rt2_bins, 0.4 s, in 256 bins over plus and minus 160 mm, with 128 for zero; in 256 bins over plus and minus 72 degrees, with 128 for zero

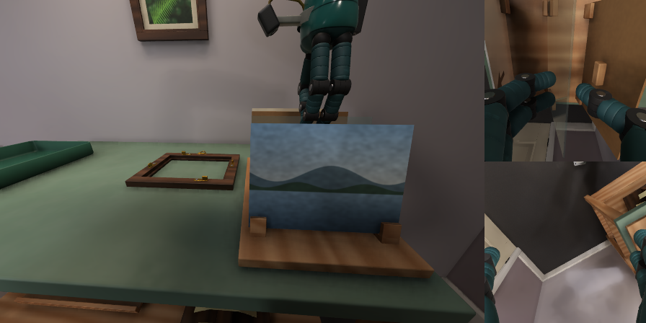R 264 -262 1077, 1 0 -100, 16 99 0, 126, tips 0 -75 146, 12 74 147, -12 74 147. L 455 51 947, 0 0 -100, 93 36 0, 19, tips 0 19 145, 12 -17 146, -12 -17 146. Base. Head 25 23. Camera 184 39 980, 84 39 -39, 42 -91 0

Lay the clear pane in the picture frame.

0 128 128 128 128 128 128 0 128 128 128 128 128 128 128 128 128 128 128 128 128 128 128 233 128 124 128 128 132 128 128 131 128 128 128 128 128 128
